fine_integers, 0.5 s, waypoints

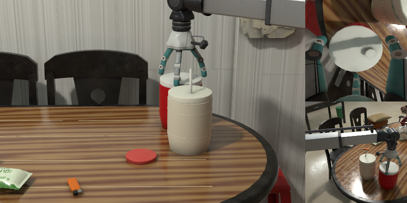R 605 613 177, 0 0 -100, -30 95 0, 142, tips 0 -82 147, 71 41 147, -71 41 147. Camera -987 718 630, 95 -1 -32, -1 -100 0
60534,61321,17727,4778,-31046,1,14210,0,-8192,14658,7115,4086,14668,-7103,4094,14671

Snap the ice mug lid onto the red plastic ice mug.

60523,61362,23592,4776,-31044,-5,14210,0,-8239,14701,7126,4064,14677,-7094,4078,14682
